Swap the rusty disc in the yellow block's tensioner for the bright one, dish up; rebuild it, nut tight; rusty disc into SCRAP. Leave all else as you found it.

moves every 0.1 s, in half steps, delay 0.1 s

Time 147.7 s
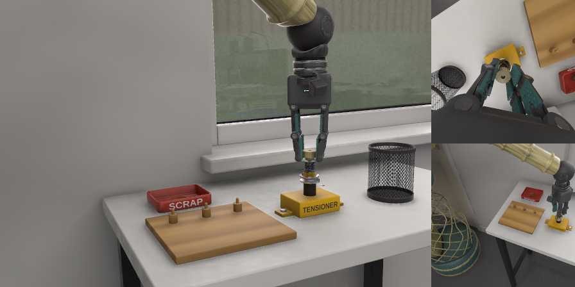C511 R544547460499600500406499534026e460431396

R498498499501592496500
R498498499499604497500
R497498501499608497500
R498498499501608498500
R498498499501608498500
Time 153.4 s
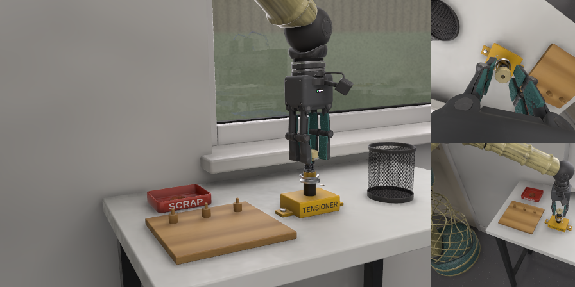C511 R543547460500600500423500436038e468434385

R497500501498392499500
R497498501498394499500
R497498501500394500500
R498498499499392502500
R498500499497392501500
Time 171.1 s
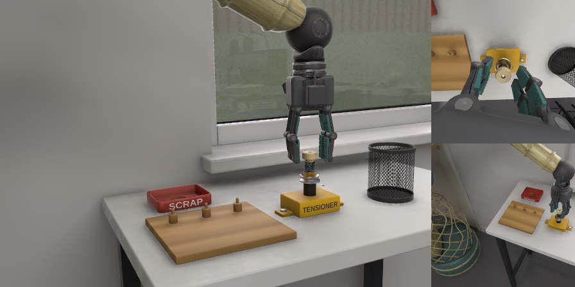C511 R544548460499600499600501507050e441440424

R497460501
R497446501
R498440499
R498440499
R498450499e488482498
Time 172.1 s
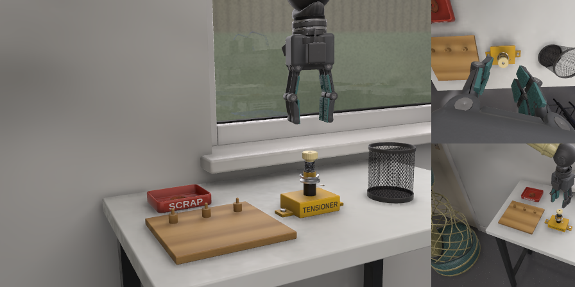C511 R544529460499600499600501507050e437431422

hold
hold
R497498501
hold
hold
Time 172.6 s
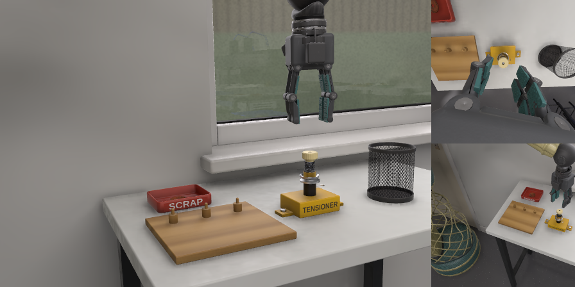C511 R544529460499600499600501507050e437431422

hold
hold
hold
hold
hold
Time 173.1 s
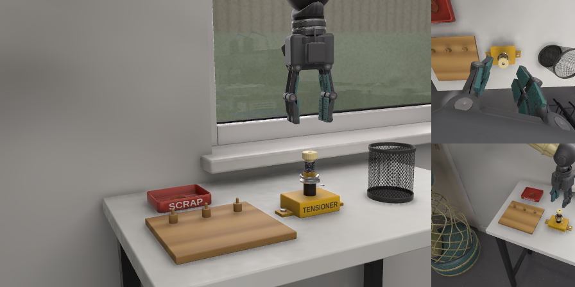C511 R544529460499600499600501507050e437431422

done
